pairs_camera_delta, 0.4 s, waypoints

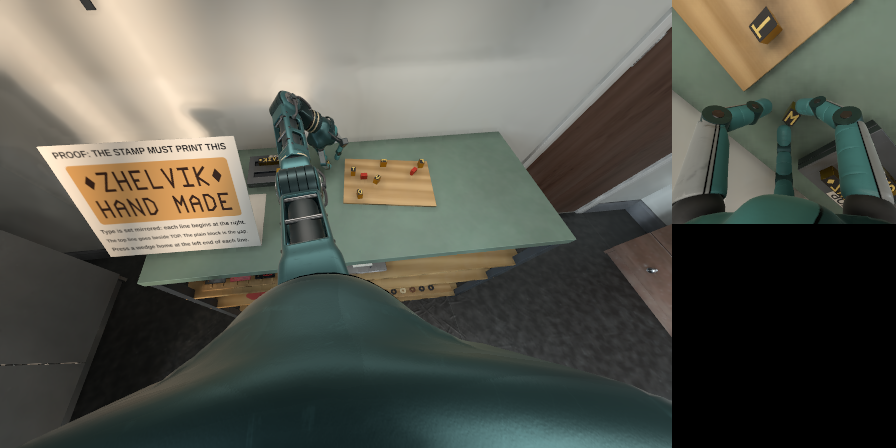R -22 -226 785, 20 44 88, -92 39 1, 32, tips 0 -25 152, 21 12 152, -21 12 152. Base. Camera 599, 0 -51 -86

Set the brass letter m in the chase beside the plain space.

position x=+0 y=+3 z=+5 rotation rx=+0.5 ry=+0.0 rz=+0.0 grip=-11 thumb thumb_x=+0 thumb_y=+4 thumb_z=+0 index index_x=-4 index_y=-3 index_z=+0 middle middle_x=+4 middle_y=-2 middle_z=+0 | base forward=+0 left=+0 turn_left=+0.0
